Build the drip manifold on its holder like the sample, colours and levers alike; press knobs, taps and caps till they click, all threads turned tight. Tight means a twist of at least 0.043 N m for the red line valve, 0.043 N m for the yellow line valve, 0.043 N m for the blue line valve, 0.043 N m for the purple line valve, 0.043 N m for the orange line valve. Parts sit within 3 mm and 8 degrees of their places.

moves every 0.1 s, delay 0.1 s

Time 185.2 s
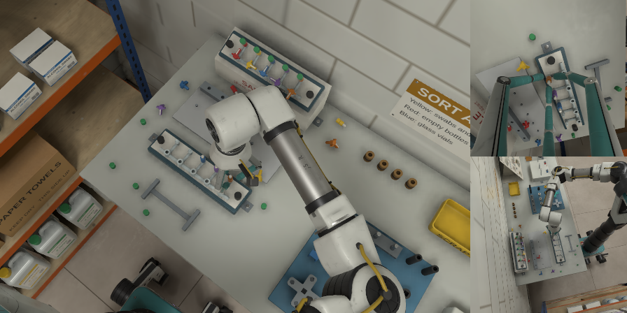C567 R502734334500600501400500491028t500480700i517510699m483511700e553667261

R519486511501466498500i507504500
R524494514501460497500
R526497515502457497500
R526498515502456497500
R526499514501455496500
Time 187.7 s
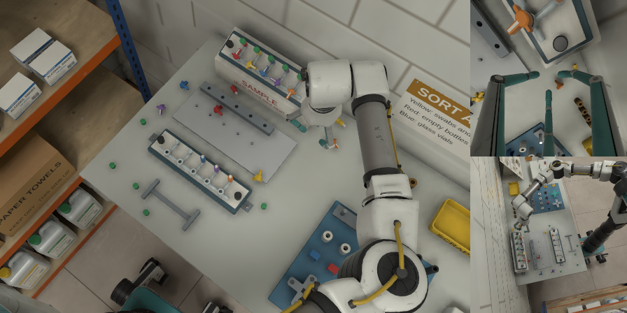C567 R556736367513598515599487499046t500471700i525515699m474515700e554652267

R526509514496456490500
R526510515496456490500
R525511515496457489500
R524511514496459490500
R517508509497471492500
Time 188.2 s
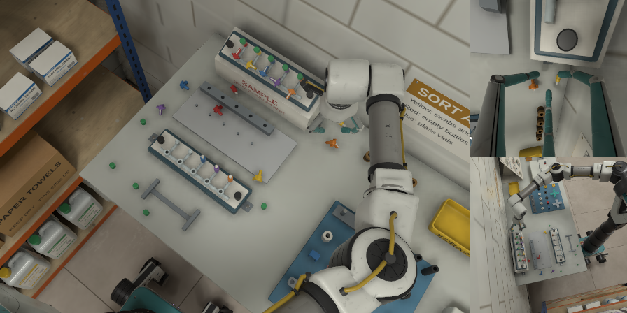C567 R569741374516597519575476562046t500471700i525515699m474515700e550653272

hold
R502500501500494498500
R499498500500498499500
hold
hold
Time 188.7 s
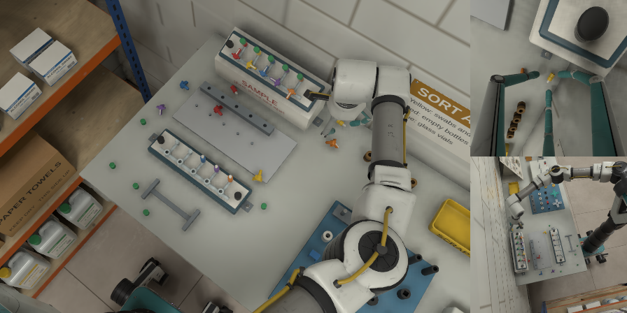C567 R571742376516597520565474572046t500471700i525515699m474515700e549654274

hold
hold
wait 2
Rt500504501
Rt500508498
Rt500509498
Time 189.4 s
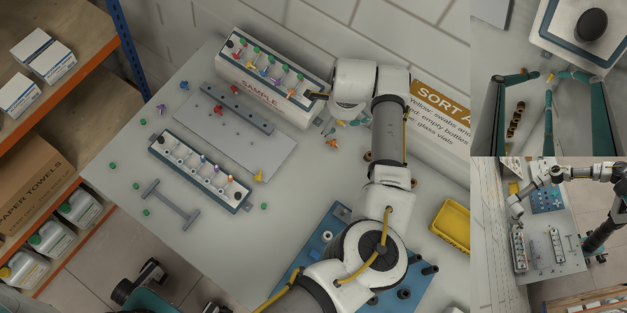C567 R571742376517597520564474572042t500477699i525515699m474515700e549654274

Rt500508498
Rt500508498
Rt500508498
Rt500508498
Rt500508497
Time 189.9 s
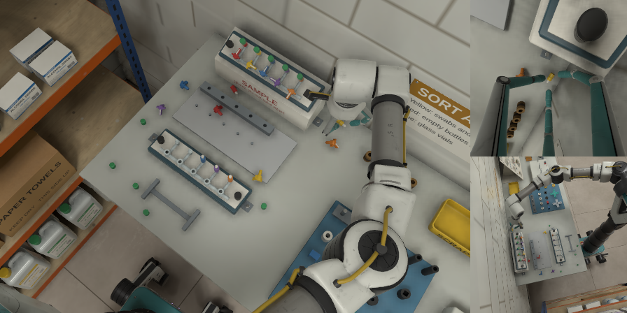C567 R571742376517597520564474572035t500488696i525515699m474515700e549654274

Rt500508497
Rt500508497
hold
Rt500505499
Rt500505499
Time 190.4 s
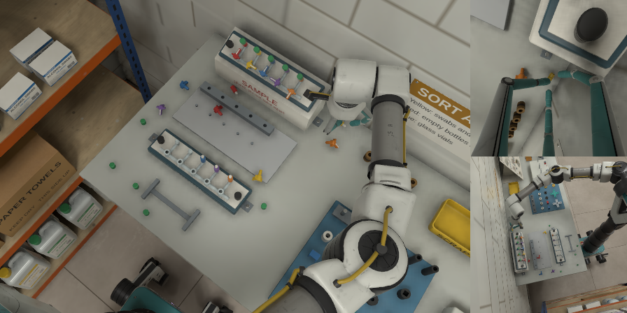C567 R571742376517597520564474572027t500499692i525515699m474515700e549654274

Rt500505499
Rt500505499
Rt500505499
Rt500505499
Rt500506498
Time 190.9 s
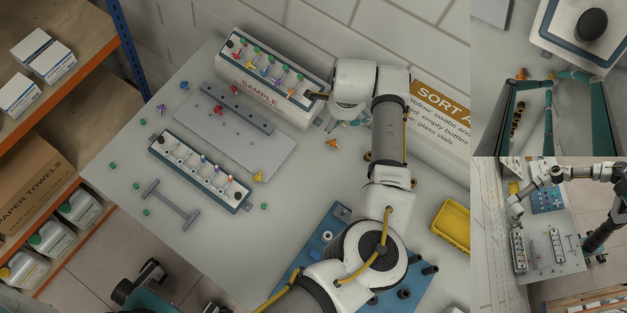C567 R571742376517597520564474572032t500507691i525515699m474515700e549654274

Rt500506498
Rt500506498
Rt500505498
Rt500505498
Rt500505498
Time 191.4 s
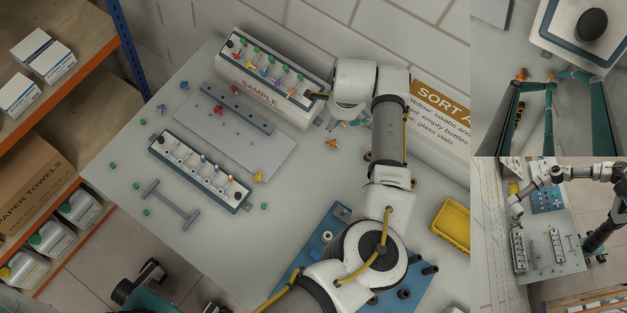C567 R571742376517597520564474572038t500516687i525515699m474515700e549654274

Rt500505498
R499501499
R499507499
R499513499
R499515499
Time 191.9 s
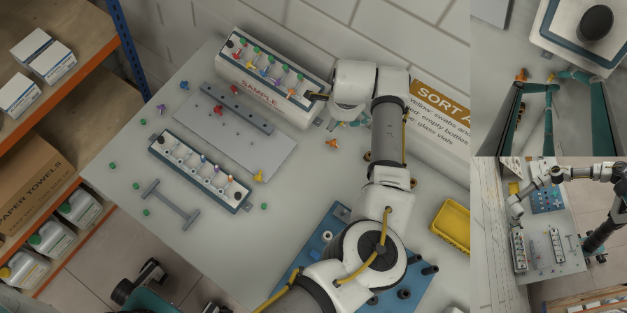C567 R571744375516597520565474572041t500521686i525515699m474515700e549655274

R499513499
hold
R498503499
hold
hold
